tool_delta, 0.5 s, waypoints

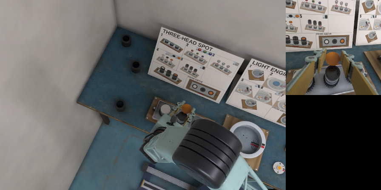R 218 1271 364, 50 57 65, 78 2 -62, 46. Base. Camera 1412, 1 95 32, 100 -1 0

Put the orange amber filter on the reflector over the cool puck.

R485589494493500502490 B500500500
